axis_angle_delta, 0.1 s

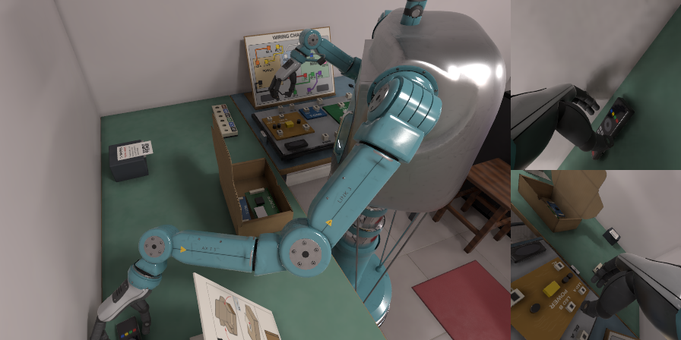R 381 -291 154, 0 0 -100, 71 71 0, 40, tips 15 20 124, 21 74 125, 4 75 125. L 487 622 43, -22 34 -91, -69 -71 -10, 56, tips 15 -11 124, 21 -82 126, 4 -82 125. Base. Camera 172 764 728, 21 -71 -67, -95 -30 1

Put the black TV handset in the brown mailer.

right position: 0.0 0.0 0.0; gripper: 4.0; thumb: 0.1 0.0 0.0; index: 0.0 0.1 0.0; middle: 0.0 0.0 0.0
left position: 0.2 0.0 -1.9; rotation: -0.12 -0.44 -0.89 0.3; gripper: 5.6; thumb: 0.0 0.0 0.0; index: 0.0 0.0 0.0; middle: 0.0 -0.1 0.0
base: 0.0 0.0 0.0
